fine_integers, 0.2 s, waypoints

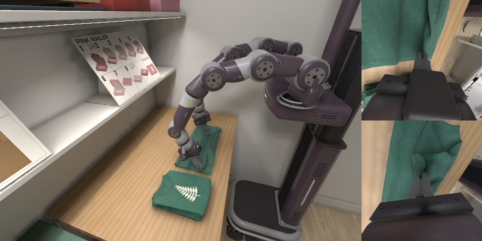R 435 34 809, -22 -12 -97, -83 -49 25, 5. L 401 300 794, -48 -7 -87, -88 1 48, 2. Base. Camera 264 895 1410, 30 -80 -52, -94 -33 -4
43468,3378,80896,25305,-14500,-1896,485,40061,29965,79417,19202,-19075,-4243,243,0,0,0

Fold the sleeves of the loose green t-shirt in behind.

43911,3322,80296,25577,-14020,-2022,692,40061,29965,79017,19151,-18992,-4477,32,-1,0,0
